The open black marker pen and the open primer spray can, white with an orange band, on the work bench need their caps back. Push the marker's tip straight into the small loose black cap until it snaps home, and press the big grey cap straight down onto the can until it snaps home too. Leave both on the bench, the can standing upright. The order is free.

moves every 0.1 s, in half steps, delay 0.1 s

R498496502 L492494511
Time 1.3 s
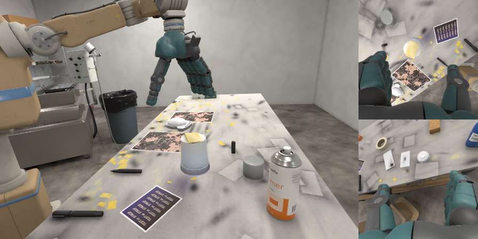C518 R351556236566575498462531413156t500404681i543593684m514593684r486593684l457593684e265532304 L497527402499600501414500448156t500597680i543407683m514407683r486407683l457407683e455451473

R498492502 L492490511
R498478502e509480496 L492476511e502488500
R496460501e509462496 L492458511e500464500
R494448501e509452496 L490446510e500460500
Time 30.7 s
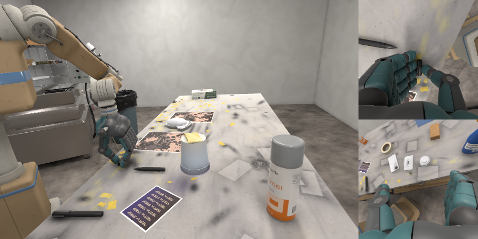C518 R351543236566575499462531413156t500404681i543593684m514593684r486593684l457593684e265519304 L435588419506600500400506498012t500523680i543485683m514485683r486485683l457485683e410519498

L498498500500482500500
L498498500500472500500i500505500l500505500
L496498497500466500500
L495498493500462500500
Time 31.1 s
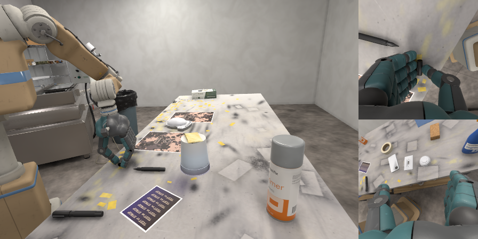C518 R351543236566575499462531413156t500404681i543593684m514593684r486593684l457593684e265519304 L435588418505600501402506482012t500523680i543485684m514485684r486485684l457485684e409521497

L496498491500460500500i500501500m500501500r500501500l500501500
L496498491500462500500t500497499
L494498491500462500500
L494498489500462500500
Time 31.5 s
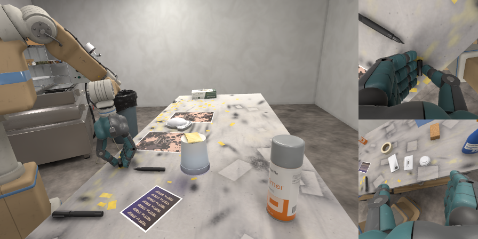C518 R351543236566575499462531413156t500404681i543593684m514593684r486593684l457593684e265519304 L434588416505600502411505455011t500523680i543486684m514486684r486486684l457486684e407526493

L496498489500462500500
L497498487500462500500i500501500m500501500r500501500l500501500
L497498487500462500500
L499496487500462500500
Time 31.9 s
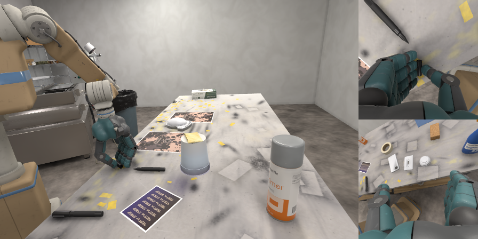C518 R351543236566575499462531413156t500404681i543593684m514593684r486593684l457593684e265519304 L433588413504600504428505431010t500522680i543486684m514486684r486486684l457486684e406530488

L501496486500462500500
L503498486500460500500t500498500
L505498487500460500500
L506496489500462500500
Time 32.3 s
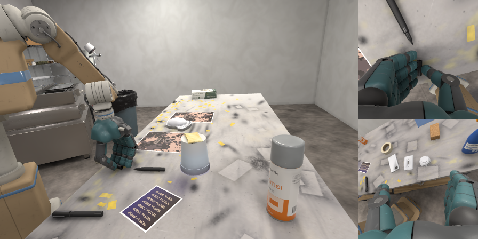C518 R351543236566575499462531413156t500404681i543593684m514593684r486593684l457593684e265519304 L434588410503600505451506413009t500521680i543487684m514487684r486487684l457487684e407533484

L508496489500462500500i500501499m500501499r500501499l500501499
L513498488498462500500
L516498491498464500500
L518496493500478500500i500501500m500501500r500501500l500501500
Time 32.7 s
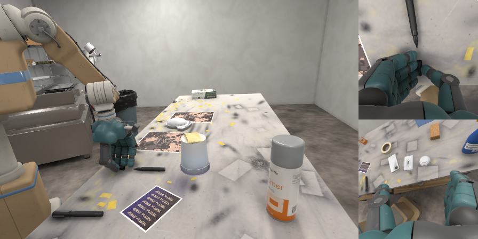C518 R351543236566575499462531413156t500404681i543593684m514593684r486593684l457593684e265519304 L437588407501600505481505402008t500521680i543487683m514487683r486487683l457487683e410533481

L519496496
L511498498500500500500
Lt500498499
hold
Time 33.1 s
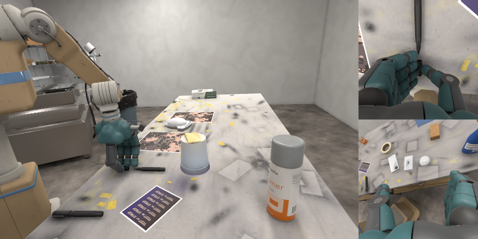C518 R351543236566575499462531413156t500404681i543593684m514593684r486593684l457593684e265519304 L439588406501600506484506401008t500521680i543487683m514487683r486487683l457487683e413533480

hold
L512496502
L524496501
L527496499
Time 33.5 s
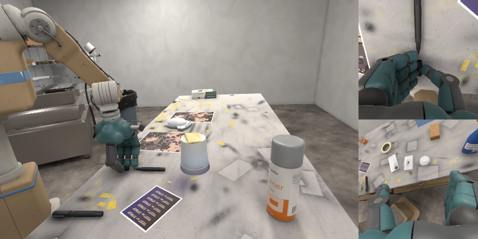C518 R351543236566575499462531413156t500404681i543593684m514593684r486593684l457593684e265519304 L441588406501600506484506401008t500521680i543487683m514487683r486487683l457487683e416531480

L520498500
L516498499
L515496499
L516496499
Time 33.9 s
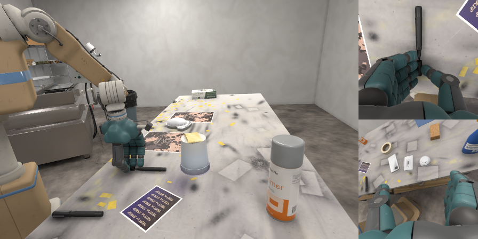C518 R351543236566575499462531413156t500404681i543593684m514593684r486593684l457593684e265519304 L446589405501600506484506401008t500521680i543487683m514487683r486487683l457487683e420529480

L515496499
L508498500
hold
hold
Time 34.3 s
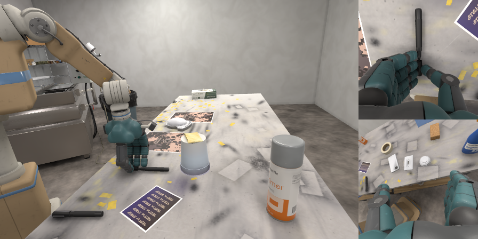C518 R351543236566575499462531413156t500404681i543593684m514593684r486593684l457593684e265519304 L448589405501600506484506401008t500521680i543487683m514487683r486487683l457487683e422528480

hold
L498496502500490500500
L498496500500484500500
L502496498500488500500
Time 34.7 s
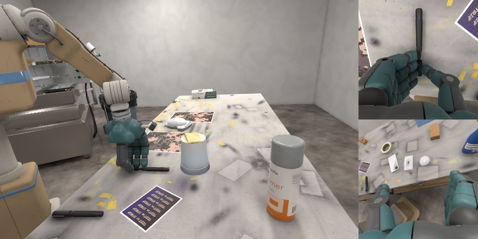C518 R351543236566575499462531413156t500404681i543593684m514593684r486593684l457593684e265519304 L448588405500600506489506401008t500521680i543487683m514487683r486487683l457487683e422528479

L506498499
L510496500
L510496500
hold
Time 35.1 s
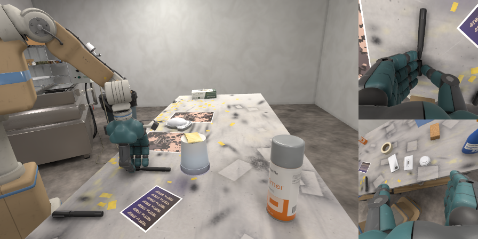C518 R351543236566575499462531413156t500404681i543593684m514593684r486593684l457593684e265519304 L450588404500600506492506400008t500521680i543487683m514487683r486487683l457487683e424527479

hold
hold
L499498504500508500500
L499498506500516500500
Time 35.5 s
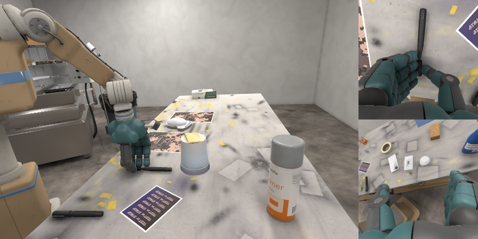C518 R351543236566575499462531413156t500404681i543593684m514593684r486593684l457593684e265519304 L451588405500600506490506401008t500521680i543487683m514487683r486487683l457487683e424527479

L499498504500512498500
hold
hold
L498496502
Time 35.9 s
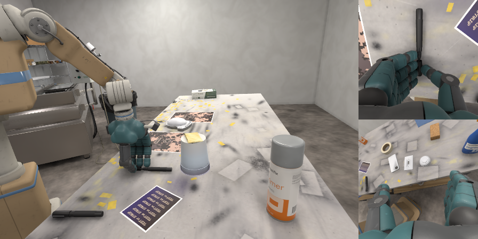C518 R351543236566575499462531413156t500404681i543593684m514593684r486593684l457593684e265519304 L451589405501600506485506401008t500521680i543487683m514487683r486487683l457487683e423527479

hold
L498494502t500499500m500501500r500501500
L498492502t500501500i500499500m500499500r500499500l500499500
L498488502t500502500i500498500m500498500r500498500l500498500
L500484502t500502500i500497500m500497500r500497500l500497500
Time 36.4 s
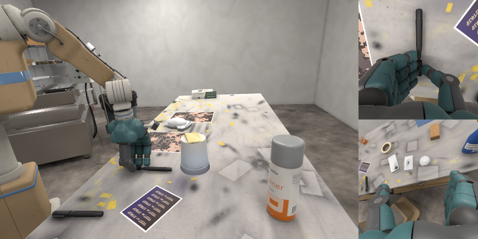C518 R351543236566575499462531413156t500404681i543593684m514593684r486593684l457593684e265519304 L451588405501600506485506401010t500522680i543486683m514486683r486486683l457486683e424526479

L502476502498490500500t500503500i500497500m500497500r500497500l500497500
L502468502498476500500t500508500i500490500m500490500r500490500l500490500
L504472503500456500500t500513500i500485500m500485500r500485500l500485500
L508480502500442500500t500518500i500482500m500482500r500482500l500482500
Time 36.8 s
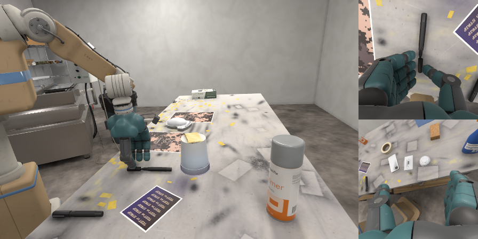C518 R351543236566575499462531413156t500404681i543593684m514593684r486593684l457593684e265519304 L451583405501600505503505400025t500528680i543477684m514477684r486477684l457477684e429521481

L510486502498434500500t500520500i500481500m500481500r500481500l500481500
L510490502498434500500t500521500i500481500m500481500r500481500l500481500
L507494504498434500500t500521500i500481500m500481500r500481500l500481500
L508494502498436500500t500519500i500484500m500484500r500484500l500484500
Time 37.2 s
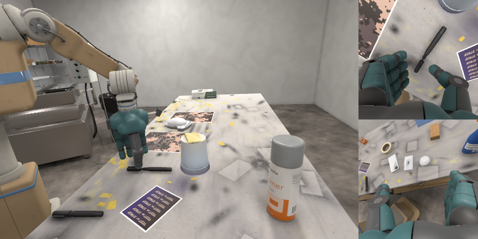C518 R351543236566575499462531413156t500404681i543593684m514593684r486593684l457593684e265519304 L454581405499600504549504413068t500549680i543454684m514454684r486454684l457454684e433517482

L508494502498436500500t500512500i500489500m500489500r500489500l500489500
L508494502498436500500t500506500
L508494502498434500500t500502500
L507494504498436500500
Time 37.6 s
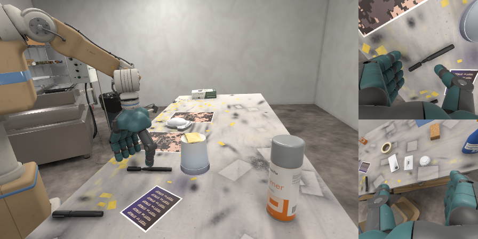C518 R351543236566575499462531413156t500404681i543593684m514593684r486593684l457593684e265519304 L456581405497600502584503447089t500559680i543444684m514444684r486444684l457444684e435513483

L507494504498446500500
L504494503498458500500
L502494500498478500500
hold
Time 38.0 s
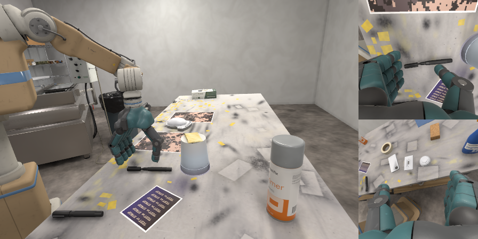C518 R351543236566575499462531413156t500404681i543593684m514593684r486593684l457593684e265519304 L457580405497600500597503475089t500559680i543444684m514444684r486444684l457444684e437510485

L498496502500500498500
hold
L496496501500500500500
hold
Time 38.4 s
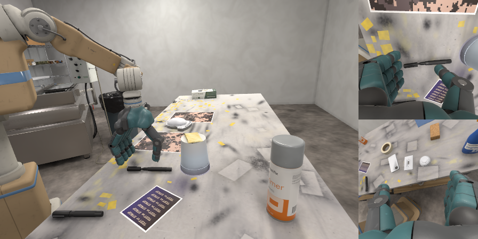C518 R351543236566575499462531413156t500404681i543593684m514593684r486593684l457593684e265519304 L457580405498600500597502476089t500559680i543444684m514444684r486444684l457444684e436510485

hold
Lt500501500
Lt500511500i500490500m500490500r500490500l500490500
Lt500532496i500469497m500469497r500469497l500469497
Lt500551488i500449490m500449490r500449490l500449490
Lt500553482i500450485m500450485r500450485l500450485
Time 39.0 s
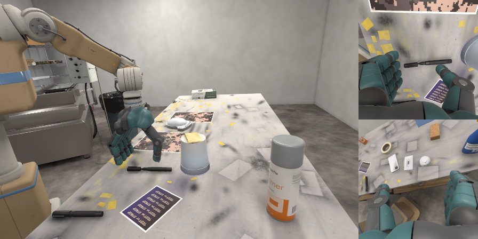C518 R351543236566575499462531413156t500404681i543593684m514593684r486593684l457593684e265519304 L457580405497600500597503475140t500582679i543416682m514416682r486416682l457416682e437510485

Lt500539483i500466486m500466486r500466486l500466486
Lt500525486i500480489m500480489r500480489l500480489
hold
hold
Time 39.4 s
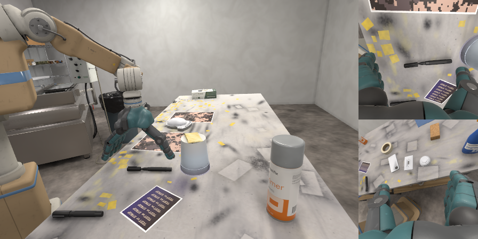C518 R351543236566575499462531413156t500404681i543593684m514593684r486593684l457593684e265519304 L457580405497600500597503475156t500618664i543381668m514381668r486381668l457381668e437510485

L502500502t500498502i500502500m500502500r500502500l500502500
L506502501t500491508i500509505m500509505r500509505l500509505
L508502500500498500500t500488510i500512508m500512508r500512508l500512508
L508502500t500487510i500512508m500512508r500512508l500512508
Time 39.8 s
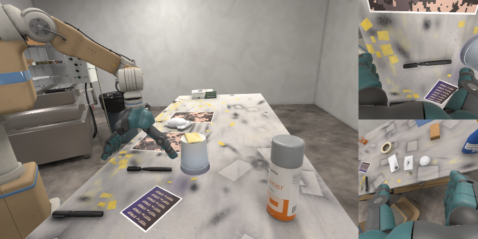C518 R351543236566575499462531413156t500404681i543593684m514593684r486593684l457593684e265519304 L459581405497600500597503476156t500616667i543386670m514386670r486386670l457386670e437511484

L508502502t500487509i500509506m500509506r500509506l500509506
L506502501500498498500t500488508i500508505m500508505r500508505l500508505
L508502502t500495503i500506504m500506504r500506504l500506504
L508502500t500496502i500505503m500505503r500505503l500505503
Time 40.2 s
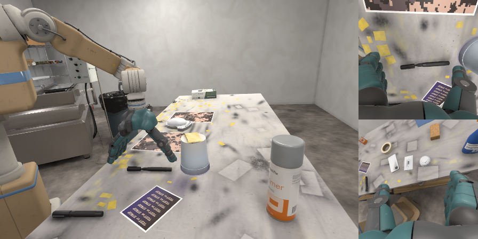C518 R351543236566575499462531413156t500404681i543593684m514593684r486593684l457593684e265519304 L460582405498600500597502477156t500605675i543396677m514396677r486396677l457396677e436512483

L508502500t500497502i500505503m500505503r500505503l500505503
L506504499500498500500t500499500i500501500m500501500r500501500l500501500
L506504501t500490505i500504502m500504502r500504502l500504502
L506502501t500499501i500502501m500502501r500502501l500502501
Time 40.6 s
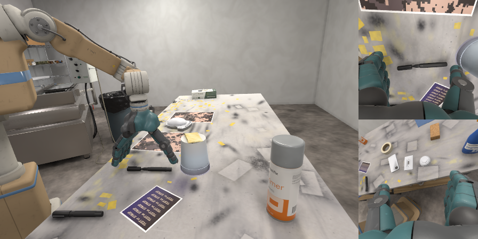C518 R351543236566575498462531413156t500404681i543593684m514593684r486593684l457593684e265519304 L463584404497600501598503478156t500602677i543400679m514400679r486400679l457400679e436513482

Lt500493504i500506503m500506503r500506503l500506503
Lt500502500i500500501m500500501r500500501l500500501
Lt500502499
hold
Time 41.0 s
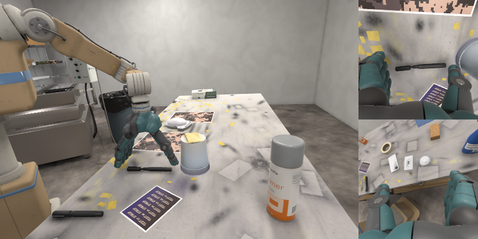C518 R351543236566575499462531413156t500404681i543593684m514593684r486593684l457593684e265519304 L464584404497600501598503478156t500599679i543403681m514403681r486403681l457403681e436513482

L498498502
L500506502
L500516502
L498516502
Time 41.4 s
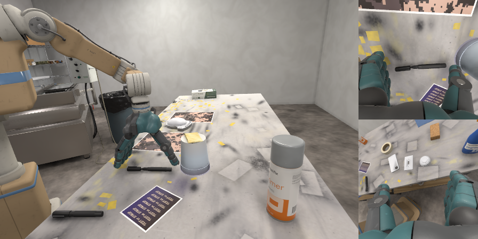C518 R351543236566575499462531413156t500404681i543593684m514593684r486593684l457593684e265519304 L464586405498600501598503478156t500601678i543402681m514402681r486402681l457402681e435515481

L498512502
hold
hold
hold
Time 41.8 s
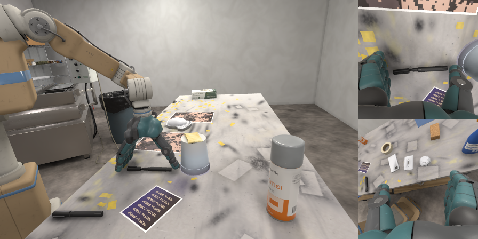C518 R351543236566575499462531413156t500404681i543593684m514593684r486593684l457593684e265519304 L464588405498600501598503478156t500601678i543402681m514402681r486402681l457402681e434517481

L496498501
L498500502
L498500502
L498500500
L498500500
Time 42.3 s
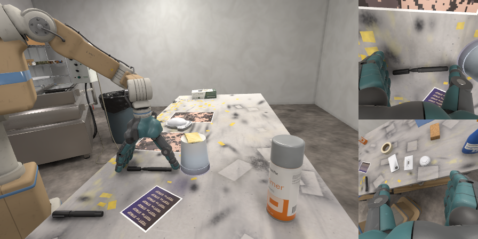C518 R351543236566575499462531413156t500404681i543593684m514593684r486593684l457593684e265519304 L464589405498600501598503478156t500601678i543402681m514402681r486402681l457402681e433518480

L498502502
L498502502
L498500502
L498500502
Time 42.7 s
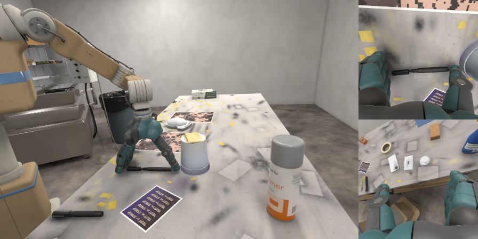C518 R351543236566575499462531413156t500404681i543593684m514593684r486593684l457593684e265519304 L464590404497600501598503478156t500601678i543402681m514402681r486402681l457402681e433519480

L498500502
L498500502
hold
hold
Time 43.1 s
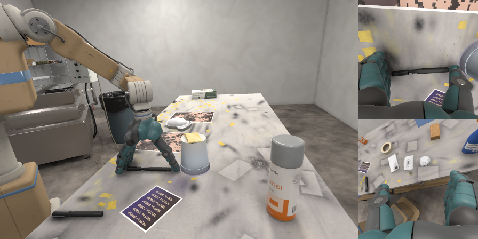C518 R351543236566575499462531413156t500404681i543593684m514593684r486593684l457593684e265519304 L464591404498600501598502478156t500601678i543402681m514402681r486402681l457402681e432519480

hold
L496496497t500496502i500508502m500508502r500508502l500508502
L497494495t500491502i500514502m500514502r500514502l500514502
L497494495t500490503i500512502m500512502r500512502l500512502
Lt500490502i500510501m500510501r500510501l500510501
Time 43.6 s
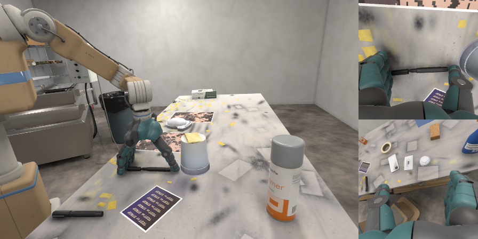C518 R351543236566575499462531413156t500404681i543593684m514593684r486593684l457593684e265519304 L464590404498600501598502478156t500595679i543413683m514413683r486413683l457413683e432520479

Lt500488501i500511500m500511500r500511500l500511500
Lt500487501i500512500m500512500r500512500l500512500
Lt500487501i500504500m500504500r500504500l500504500
Lt500489500i500504500m500504500l500504500
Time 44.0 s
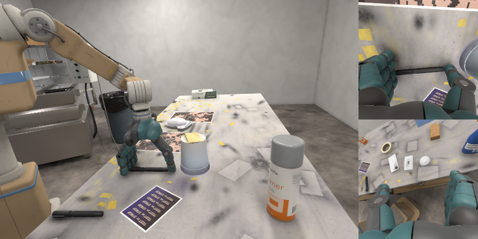C518 R351543236566575499462531413156t500404681i543593684m514593684r486593684l457593684e265519304 L464590403498600500598502478135t500585680i543424684m514424684r486424684l457424684e432520479

Lt500493503i500502501m500502501r500502501l500502501
Lt500483504i500508501m500508501r500509501l500508501
Lt500470506i500513502m500513502r500514502l500513502
Lt500466505i500514502m500514502r500515502l500514502
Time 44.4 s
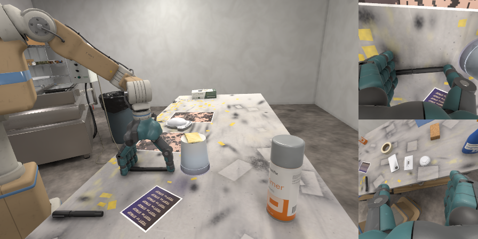C518 R351543236566575499462531413156t500404681i543593684m514593684r486593684l457593684e265519304 L464590404498600501598502478132t500582681i543425684m514425684r486425684l457425684e432519479

Lt500465504i500516502m500516502r500517502l500516502
hold
Li500515501m500515501l500515501
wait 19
L498496502t500469503i500513501m500513501r500514501l500513501
Lt500486503i500506501m500506501r500506501l500506501
L498496502t500501500i500499500m500499500r500499500l500499500
Li500499500m500499500r500499500l500499500
Lt500501500i500498500m500498500r500498500l500498500
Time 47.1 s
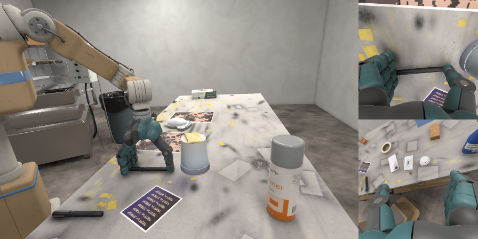C518 R351543236566575499462531413156t500404681i543593684m514593684r486593684l457593684e265519304 L464590403498600501598502478134t500584680i543424684m514424684r486424684l457424684e433519479

Lt500501500i500498500m500498500r500498500l500498500
Lt500503500i500496500m500497500r500496500l500497500
Lt500508500i500491500m500491500r500492500l500491500
Lt500509500r500490500
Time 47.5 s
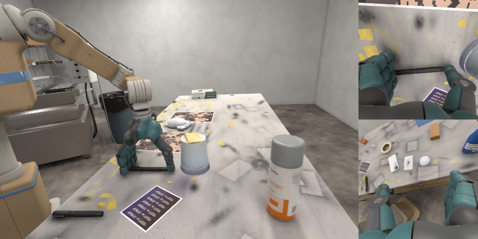C518 R351543236566575499462531413156t500404681i543593684m514593684r486593684l457593684e265519304 L464590403498600501598502478139t500586680i543421684m514421684r486421684l457421684e433519479

Lt500508500i500494500m500494500r500493500l500494500
Lr500498500
L498494502500500498500
L497476504496500491500
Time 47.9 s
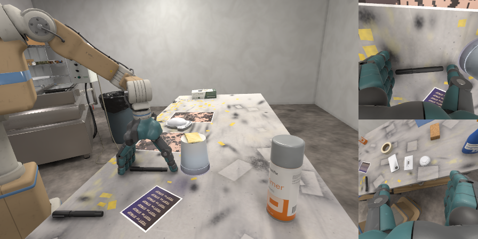C518 R351543236566575499462531413156t500404681i543593684m514593684r486593684l457593684e265519304 L464590403498600501598502478156t500595680i543414684m514414684r486414684l457414684e433519479

L495452503493500482500t500497500
L495426505489500473500t500495500
L495406505486500467500t500494500
L493398505485500462500
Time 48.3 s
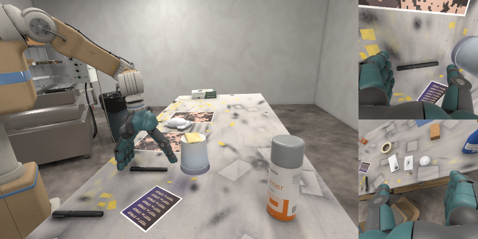C518 R351543236566575499462531413156t500404681i543593684m514593684r486593684l457593684e265519304 L464578404513599495597486479153t500592681i543414684m514414684r486414684l457414684e437504489

L493402503485500462500
L493420503488500471500
L494440501492500480500
L498466502496500489500
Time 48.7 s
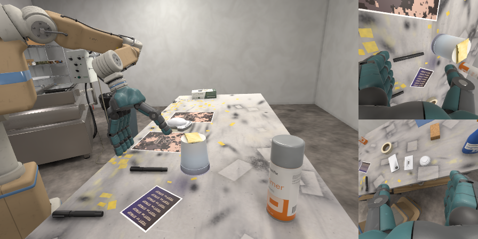C518 R351543236566575499462531413156t500404681i543593684m514593684r486593684l457593684e265519304 L463560404537592486590461481149t500589681i543414684m514414684r486414684l457414684e444480494

hold
hold
hold
hold
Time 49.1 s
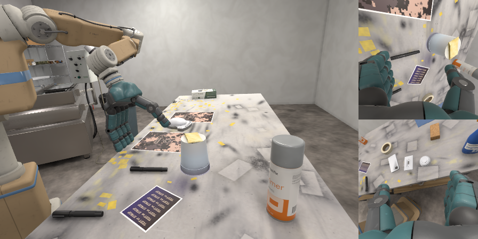C518 R351543236566575499462531413156t500404681i543593684m514593684r486593684l457593684e265519304 L463558404539591485589458482149t500589680i543414684m514414684r486414684l457414684e445478494

hold
L497494504
hold
L497494505
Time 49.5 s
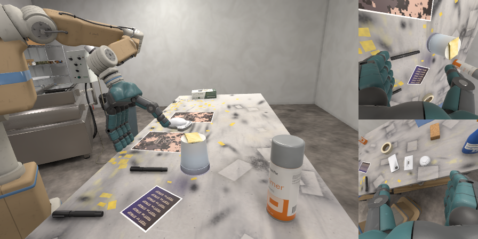C518 R351543236566575498462531413156t500404681i543593684m514593684r486593684l457593684e265519304 L463558404539591485589458482149t500589680i543414684m514414684r486414684l457414684e445477494

hold
hold
hold
hold
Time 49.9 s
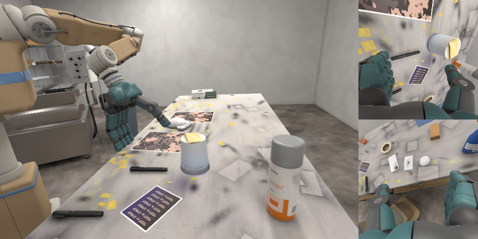C518 R351543236566575498462531413156t500404681i543593684m514593684r486593684l457593684e265519304 L463558404539591485589458482149t500589680i543414684m514414684r486414684l457414684e445476493

hold
hold
hold
hold
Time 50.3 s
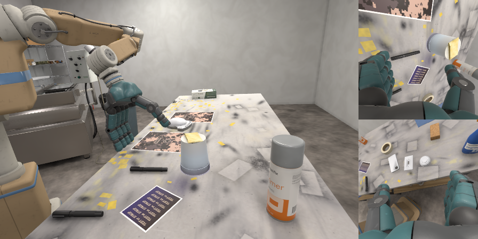C518 R351543236566575499462531413156t500404681i543593684m514593684r486593684l457593684e265519304 L463558404539591485589458482149t500589680i543414684m514414684r486414684l457414684e445476493

hold
hold
hold
hold
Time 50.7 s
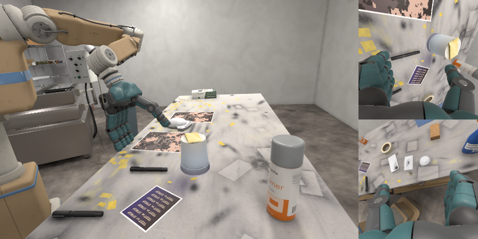C518 R351543236566575499462531413156t500404681i543593684m514593684r486593684l457593684e265519304 L463558404539591485589458482149t500589680i543414684m514414684r486414684l457414684e445476493

done
